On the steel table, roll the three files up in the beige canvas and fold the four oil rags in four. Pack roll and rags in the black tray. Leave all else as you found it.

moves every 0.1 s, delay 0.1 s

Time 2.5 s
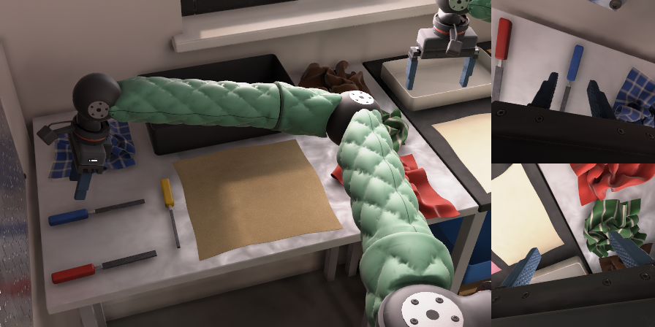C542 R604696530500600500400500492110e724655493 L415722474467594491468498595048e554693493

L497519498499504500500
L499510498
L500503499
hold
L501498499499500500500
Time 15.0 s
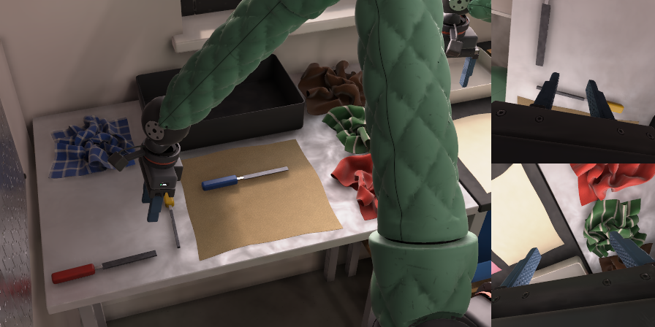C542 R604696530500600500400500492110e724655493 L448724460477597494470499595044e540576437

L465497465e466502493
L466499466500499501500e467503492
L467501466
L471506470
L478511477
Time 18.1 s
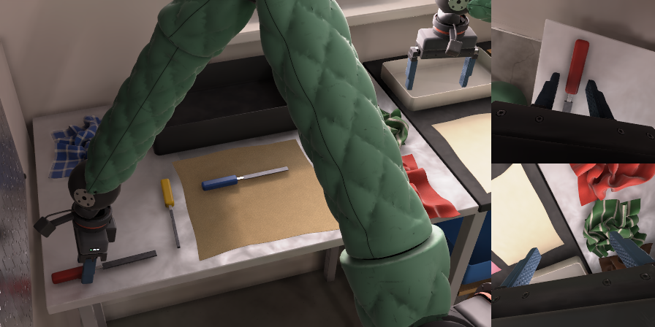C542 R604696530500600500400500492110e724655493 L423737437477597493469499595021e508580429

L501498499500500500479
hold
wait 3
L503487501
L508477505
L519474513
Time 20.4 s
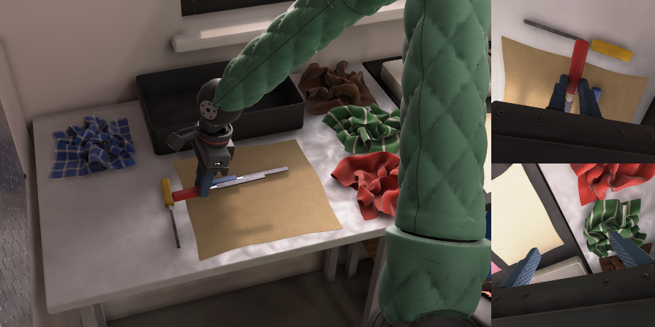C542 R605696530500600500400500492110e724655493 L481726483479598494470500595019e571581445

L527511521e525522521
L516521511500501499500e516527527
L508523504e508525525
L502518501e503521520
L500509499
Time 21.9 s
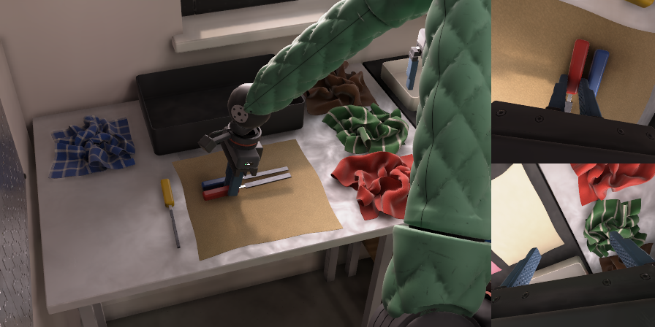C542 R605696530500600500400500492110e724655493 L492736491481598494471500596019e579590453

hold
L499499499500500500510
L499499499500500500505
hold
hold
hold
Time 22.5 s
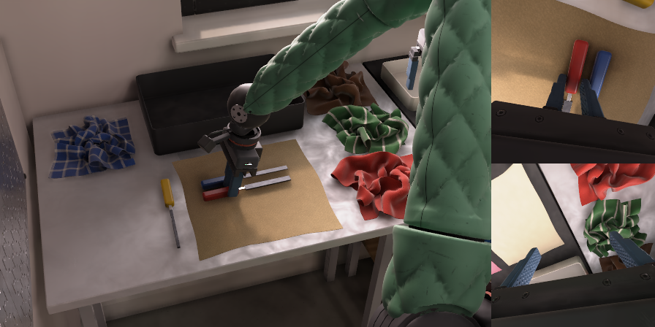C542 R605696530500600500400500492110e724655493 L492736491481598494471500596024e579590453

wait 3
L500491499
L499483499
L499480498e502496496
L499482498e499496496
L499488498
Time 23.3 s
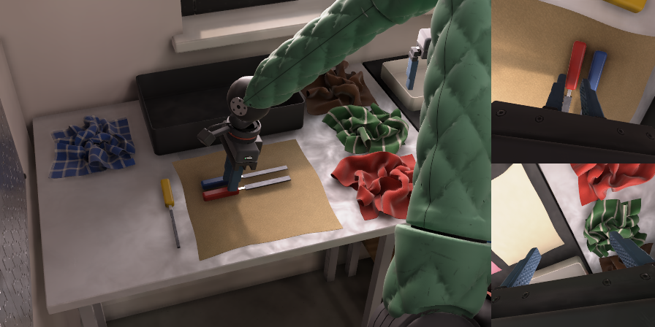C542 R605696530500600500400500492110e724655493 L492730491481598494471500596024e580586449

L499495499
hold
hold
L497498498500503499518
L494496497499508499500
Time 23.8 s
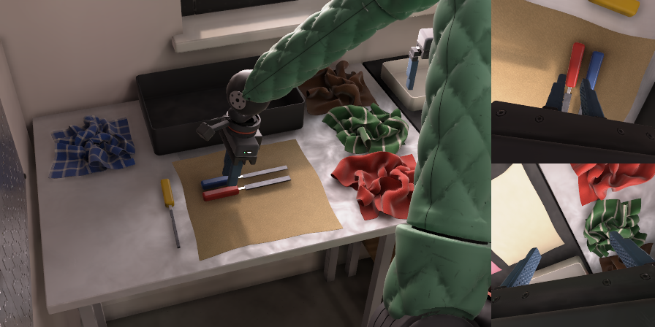C542 R605696530500600500400500492110e724655493 L491729491481598494471500596024e579585448

L491494497499513498500
L489494497499516498500
L487494496498517498500e477497500
L487494496498517498500e479499502
L488494497498517497500e479499501
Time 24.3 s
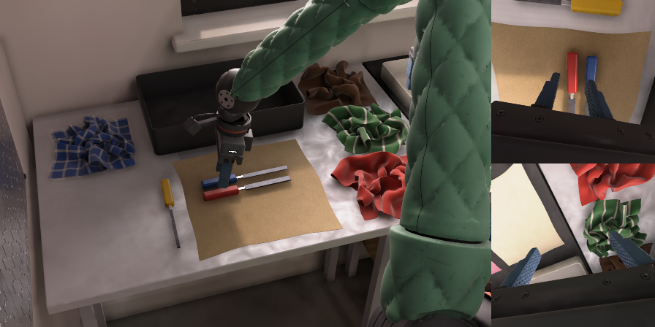C542 R605696530500600500400500492110e724655493 L486726490483598496497504600042e569580444

L489494497498517497500e478498500
L489494496498517498500e479499500
L488494496499517498500e479499500
L488495496499517498500e479501500
L489496496498517498500e479501501
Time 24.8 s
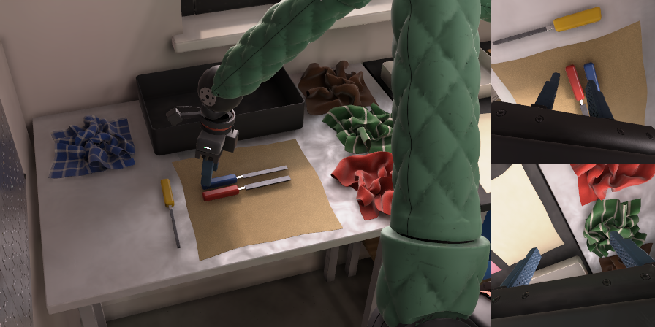C542 R605696530500600500400500492110e724655493 L479724489487599498529506595042e557576439

L489497496498517498500e478502501
L489497497499517498500e478502501
L488498497499517497500e478503501
L488499497499517497500e478504502
L489501496499517498500e477505503
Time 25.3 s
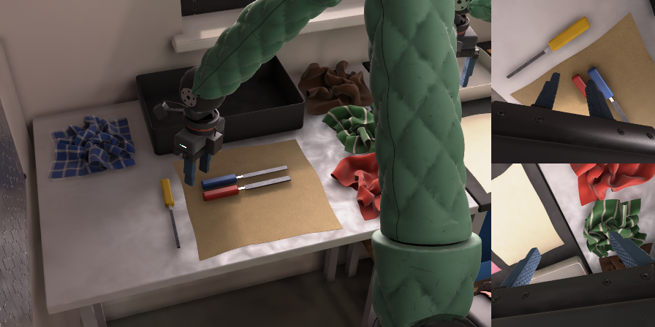C542 R604696530500600500400500492110e724655493 L473723487491600498558507581042e545574435

L489501496499518498500e477505502
L489502496500517498500e477506503
L489503496500517498500e477507504
L488504497500517498500e477508504
L488505497500517498500e476509504
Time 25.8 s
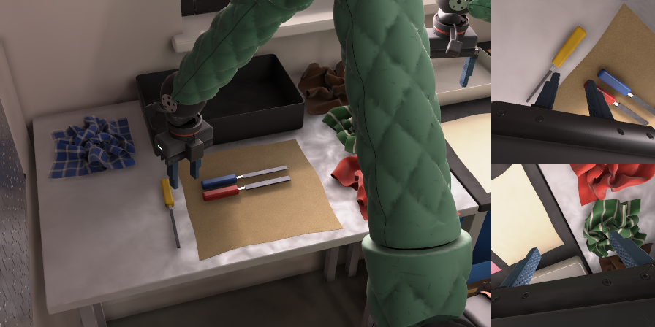C542 R604696530500600500400500492110e724655493 L467725486494600499581505558042e533574432

L489505496500517498500e477509504
L490504496500517498500e478509504
L491504497500515498500e481510505
L492503497500513498500e484510506
L494502497500510499500
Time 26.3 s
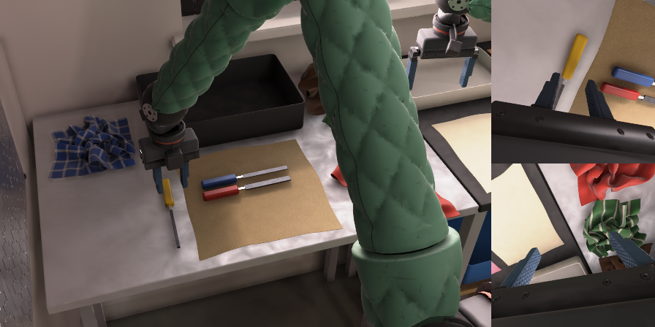C542 R604696530500600500400500492110e724655493 L460729485499600500595501531042e522576430

L496500498500507499500
hold
hold
hold
hold
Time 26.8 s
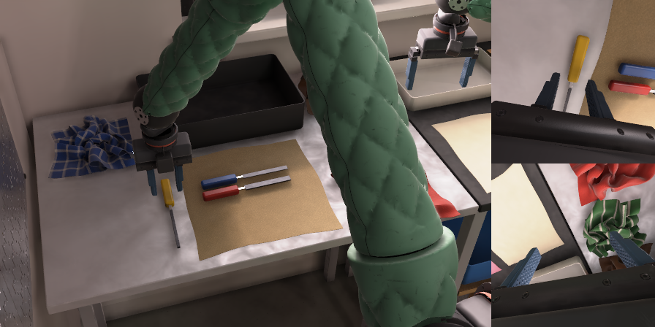C542 R604696530500600500400500492110e724655493 L459730484500600500597500523042e519576429

hold
L502498499
hold
L502497499
hold
hold
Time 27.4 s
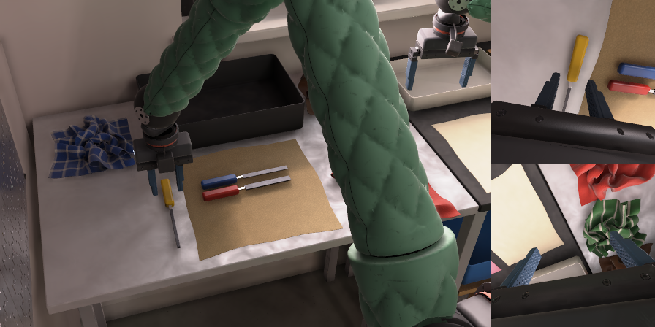C542 R604696530500600500400500492110e724655493 L459729484500600500597500523042e520576429

L501506499e501511517
L500514500e500516524
L500518501e498518525
L500517501e498517523
L501509500
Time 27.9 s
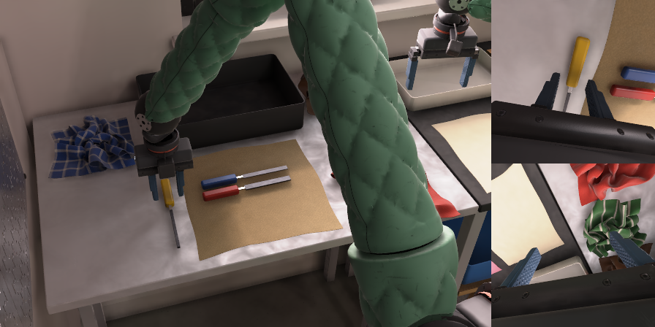C542 R604696530500600500400500492110e724655493 L459736485500600500597500523042e519580436

L501501499
hold
hold
L501498499500500500460
L501499500500500500460
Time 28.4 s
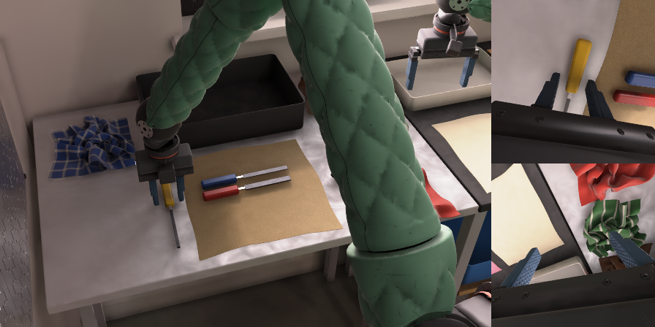C542 R604696530500600500400500492110e724655493 L459737485500600500597500523042e519581436

L501499500500500500460
L501498499500500500479
hold
hold
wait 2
L501487500500499500500
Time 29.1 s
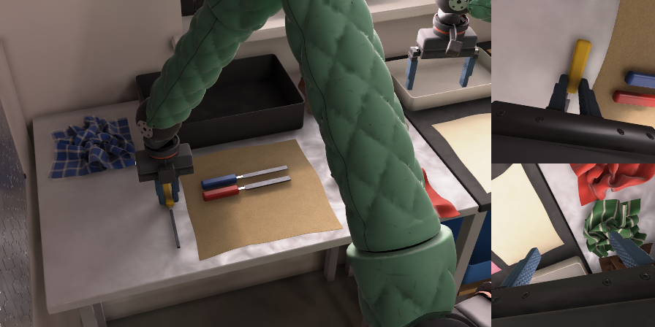C542 R604696530500600500400500492110e724655493 L459738485500600500597500523019e519581436

L503477501500496500500
L506472504500491501500
L509475506500486501500e534502517
L510483508500484500500e538510526
L510491508500483500500e538516532
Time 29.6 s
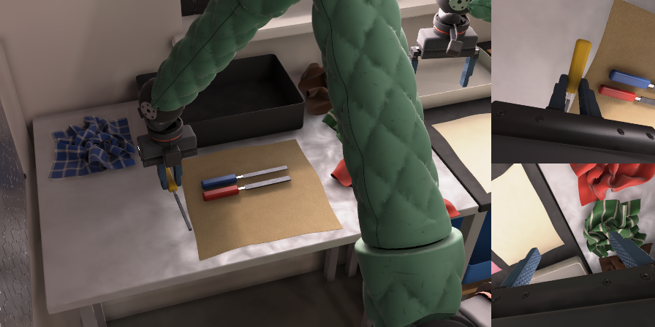C542 R605695530500600500400500492110e724655493 L462727488500600500591500541019e533578438

L509496508500482500500e538520534
L510496507500483500500e538522533
L511497507500483500500e538525533
L511497507500483500500e538527533
L511498507500483500500e536529532
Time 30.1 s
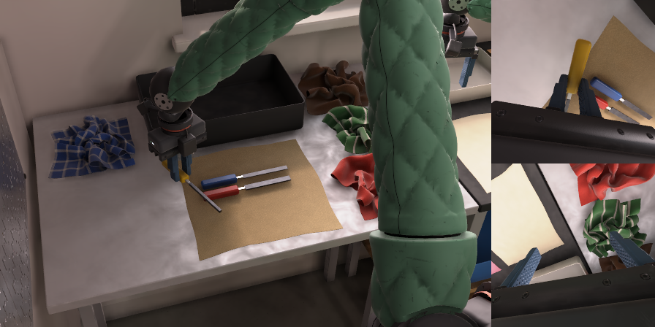C542 R604696530500600500400500492110e724655493 L467726492500600500573500568019e554586452

L510499507500483500500e528525525
L510499508500482500500
L510499508500483500500
L510498507500483500500
L510498507500482500500
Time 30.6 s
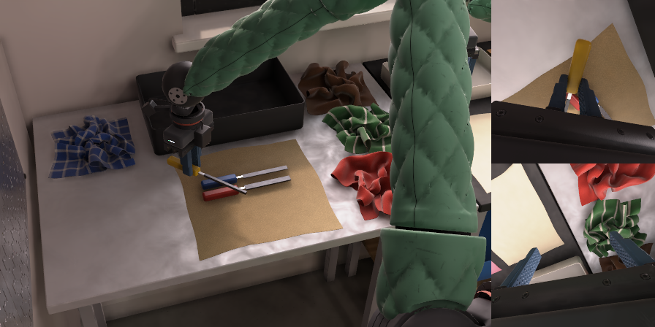C542 R604696530500600500400500492110e724655493 L472726497500600500548500588019e567594459

L510498508500482500500
L510498508500483500500
L510499507500483500500
L510499507500483500500e513515510
L510499507500483500500e508510507
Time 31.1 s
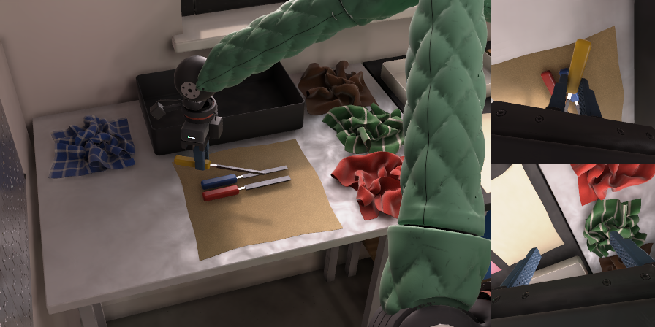C542 R605696530500600500400500492110e724655493 L478726501500600500517500598019e576600463

L510498508500483500500e508511507
L510498508501483500500
L510500508500483500500
L510503508500482500500
L511506507500483500500e505512508
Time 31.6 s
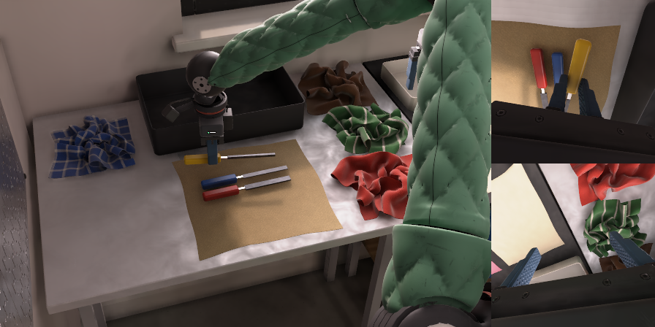C542 R605696530500600500400500492110e724655493 L483726506500600500485500599019e584605465

L511514506500487500500e495505505
L510519504501492500500e494509508
L507520502501496500500e497515512
L505515501e497515511
L502508500e497512509
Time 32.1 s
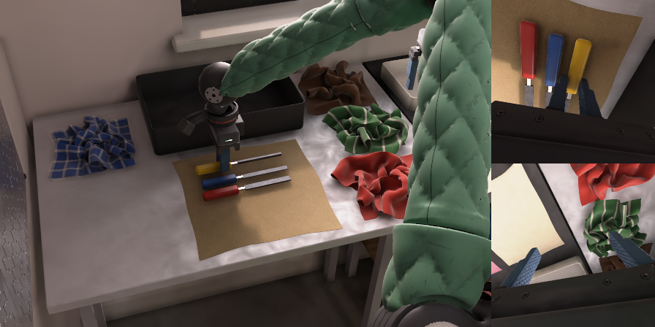C542 R605696530500600500400500492110e724655493 L488736509500600500471500596019e583606467

L501502499500500500500e498509507
Le498508506
L500498499
hold
hold
L499499499
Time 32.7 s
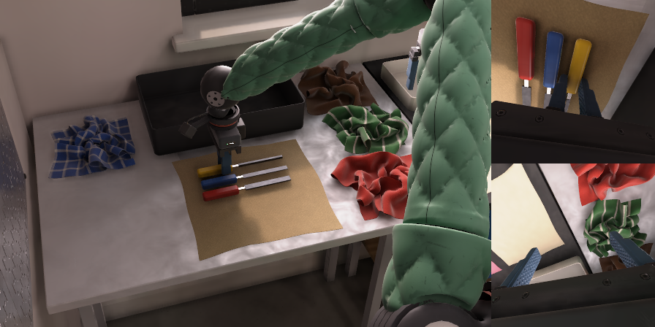C542 R605696530500600500400500492110e724655493 L488736509500600500471500596019e583607467

L498499499
hold
hold
hold
L501499498
L501499496
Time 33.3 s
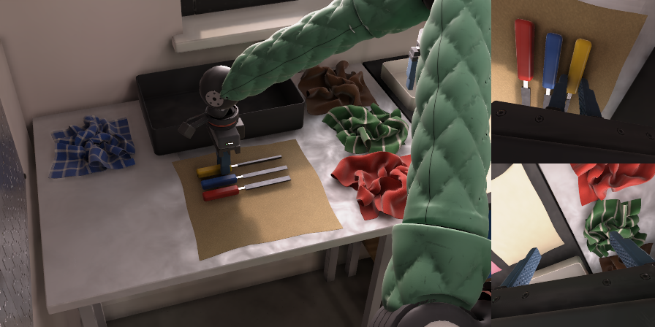C542 R605696530500600500400500492110e724655493 L488737509500600500471500596019e583607467

L501499494
L501498493
L502498492
L502498492
L502499493
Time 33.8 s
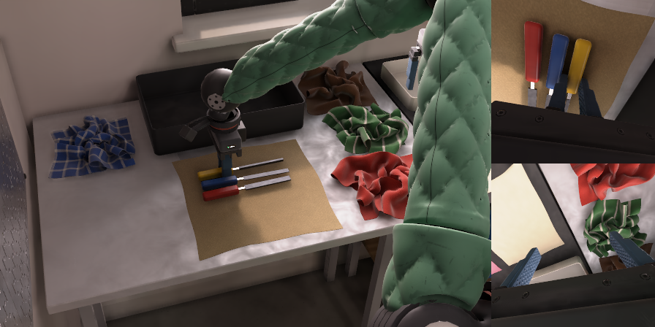C542 R605696530500600500400500492110e724655493 L489736506500600500471500596019e584606466

L501499494
L501499495
hold
L500499498
hold
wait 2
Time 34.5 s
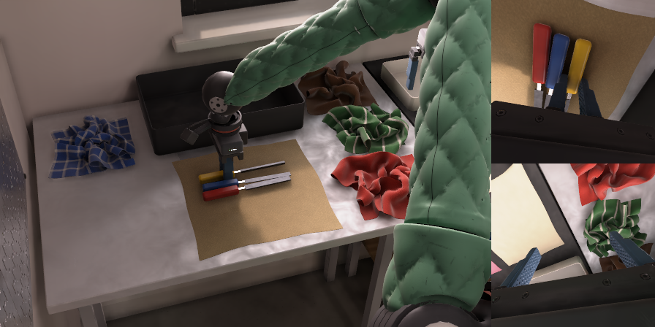C542 R605696530500600500400500492110e724655493 L489737504500600500471500596019e584605465

L500494499
L500489499e499501501
L500484497e494492495
L501482494e490485491
L503487488e493489492
L504494483e499496496
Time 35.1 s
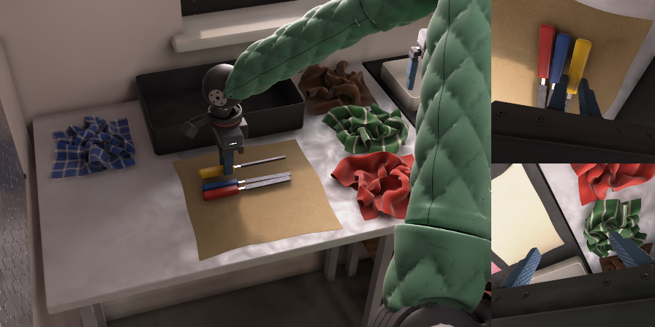C542 R605696530500600500400500492110e724655493 L490730503500600500471500596019e582597460

L505499483e502501500
L504499485e501501501
L503499488e497499501
L502500491e493498500
L501499494e494501502
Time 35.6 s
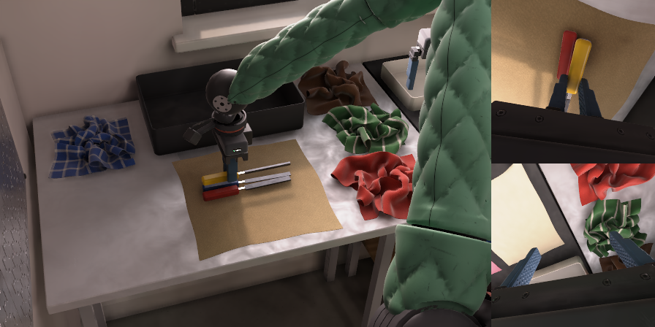C542 R605696530500600500400500492110e724655493 L492730495500600500471500596019e582593456

Le498505505
hold
hold
L500502499
L499504499
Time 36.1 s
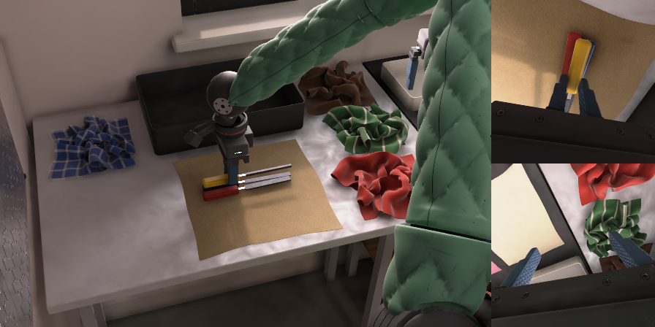C542 R605696530500600500400500492110e724655493 L492731494500600500471500596019e581593456

L499506498
L499505498
L500503498
hold
hold
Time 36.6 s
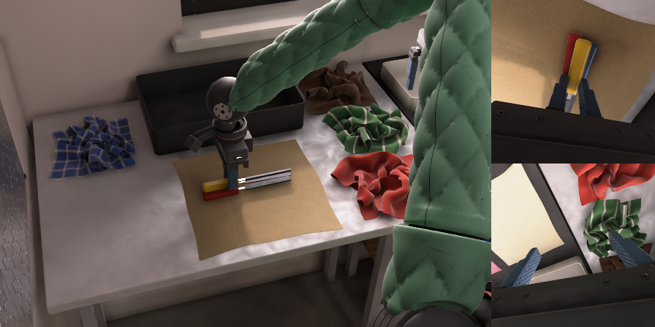C542 R605696530500600500400500492110e724655493 L492733494500600500471500596019e580594457

hold
L499499499500500500515
hold
hold
hold
hold
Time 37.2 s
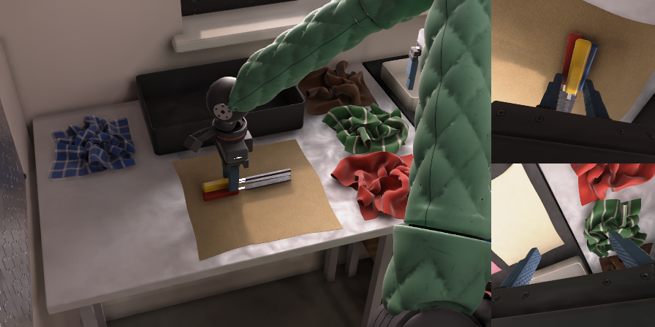C542 R605696530500600500400500492110e724655493 L492733494500600500471500596034e580594457

hold
R492500498500504500460 L500498499
R482501497500508500460 L500496499
R471502496500513500460 L499495499
R465502496500516500460 L499495499
R463503496501517500462 L499494499
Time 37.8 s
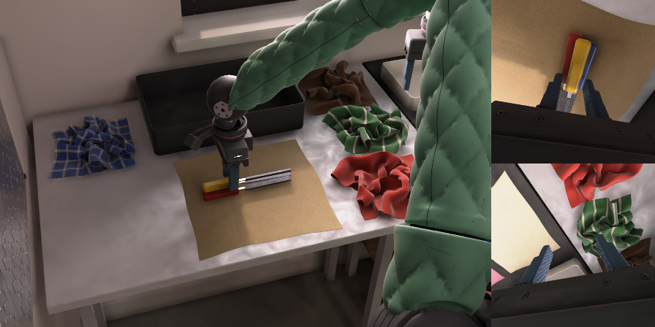C542 R594697529500600499400500509049e715654496 L492732494500600500471500596034e581594457

R463503496501517500500 L500493499
R464503496500517500500 L500493499
R464503496500518501500e464499506 L500494499
R464503496500517501500 L500494499
R464503496501517500500 L500493499
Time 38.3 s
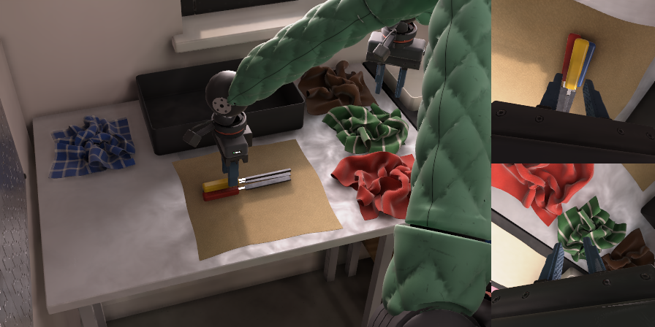C542 R574699528500600500409500541032e697652499 L492730494500600500471500596034e582593455

R464504496501517500500 L499489500e498501502
R464505496500517500500 L496485502e492496499
R464509495500517501500 L490485508e487499503
R463513495501518501500 L484488513
R464518496501517500500 L486494512
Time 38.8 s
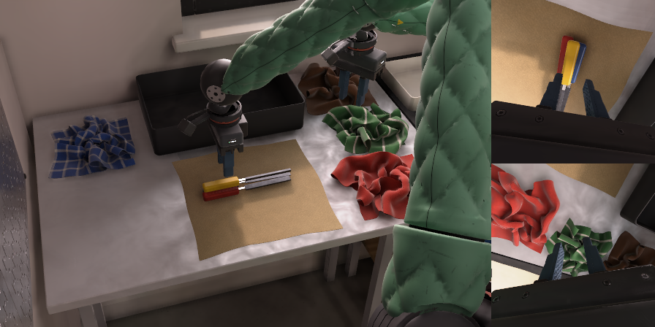C542 R555704526500600500426500568032e678652500 L487724497500600500471500596034e578590454

R463521496500517500500 L490498509
R464521496500517501500 L493499507
R465521495500517501500 L493499506
R464521494501517501500 L493498506
R464522495501517500500 L491500507
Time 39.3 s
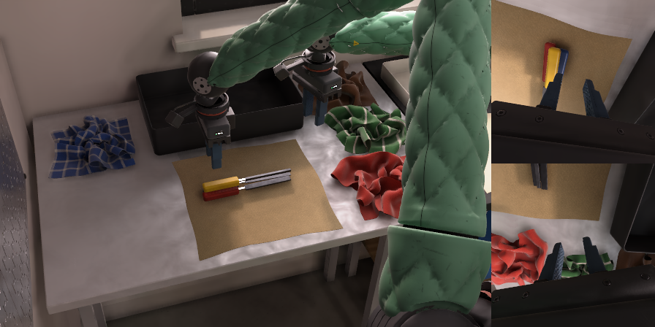C542 R534717525500600500452500587032e658657499 L482724502500600500471500596034e575593457

R466524496500516500500 L486504512
R468528496500515501500 L481510518
R478530498501510501500 L484518516e475523521
R489529499 L490523510
R496523499 L496521504
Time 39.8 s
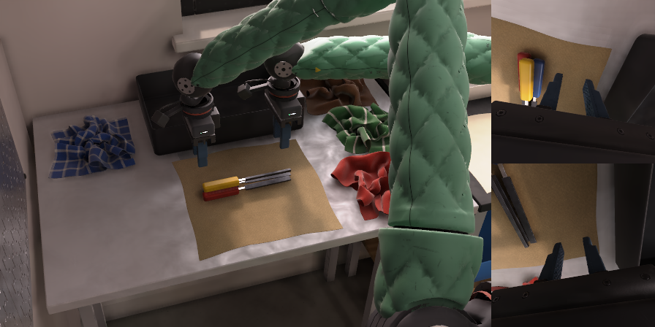C542 R520732524500600500471500596032e644666498 L474732510500600500471500596034e566599464

R499515499 L500515501
R501507499500500500500 L501507500
hold
hold
hold
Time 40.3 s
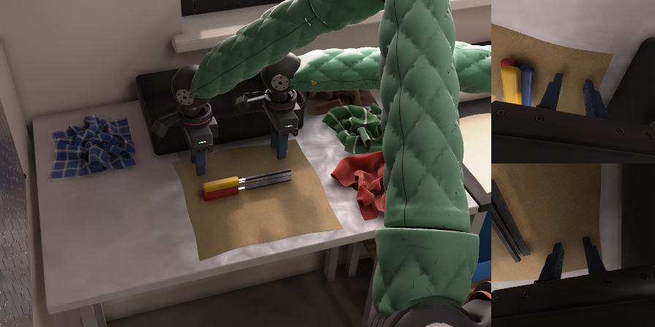C542 R519737524500600500471500596032e643668498 L474737510500600500471500596034e564602466

hold
hold
R502497498 L502498499
L503497499
R502497498
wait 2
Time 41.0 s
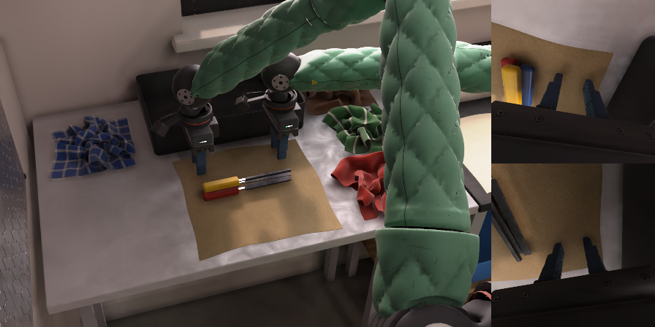C542 R520737523500600500471500596032e643668498 L474736510500600500471500596034e564601465

R500497502504500501500 L500498502504500501500
R499496505507500503500e498495499 L499497505507500502500
R499495506508500503500e499495499 L498495506509500503500
R499495506508500503500 L498496506509500503500e495502502
R499500507508500502500 L499499508507500502500e498509507
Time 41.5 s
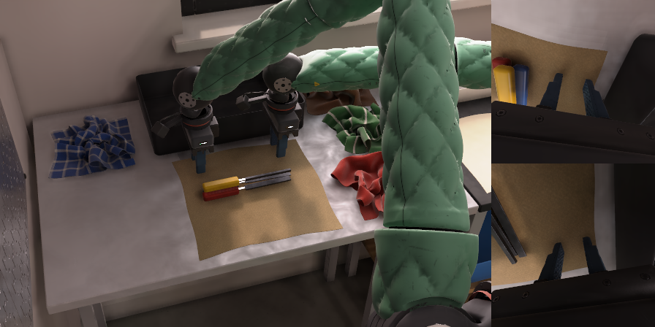C542 R519736526497600509471490595032e644664498 L473736513497599510471489595034e562597462

R499503508506501502500 L499502508505500502500e499513510
R499502505503501501500 L499501505503500501500e498512510
hold
hold
hold
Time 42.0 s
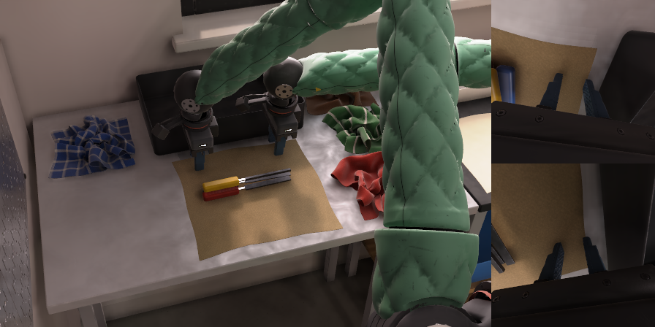C542 R518737529495599516472483595032e644663497 L472737516495599516472483594034e562599463

hold
hold
hold
L501499499
R501499499 L501500499
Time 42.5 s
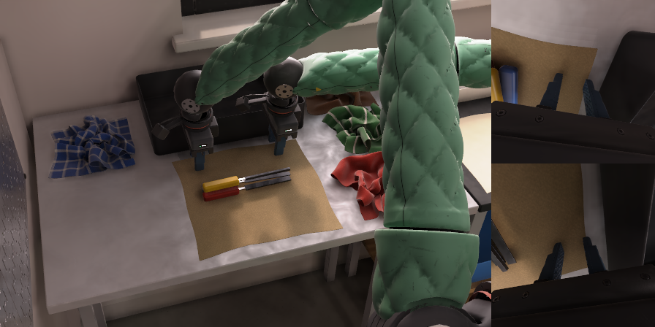C542 R518737529495599516472483595032e644663497 L473737515495599516472483594034e562599463

R501500499 L501500499
R501501500 L501500500
R501501500 L501500500
R501501500 L501501499
R501502499 L500501499
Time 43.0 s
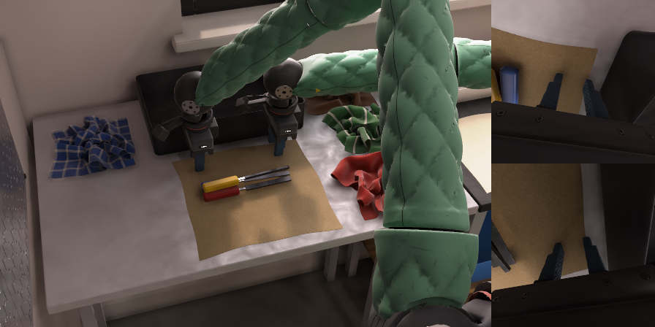C542 R518738529495599516472483595032e644664497 L473738516495599516472483594034e562599464

hold
R501501500
hold
hold
hold
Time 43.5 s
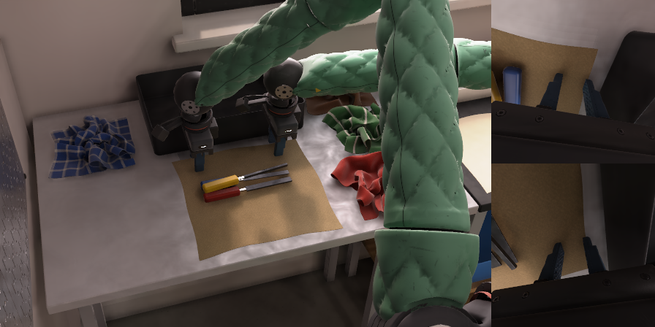C542 R518738529495599516472483595032e644664497 L472738516495599516472483594034e562600464

hold
hold
hold
hold
hold
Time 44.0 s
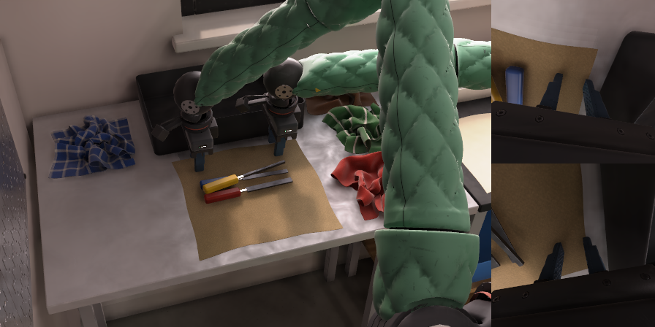C542 R518738529495599516472483595032e644664497 L472738516495599516472483594034e562600464

hold
hold
hold
hold
hold
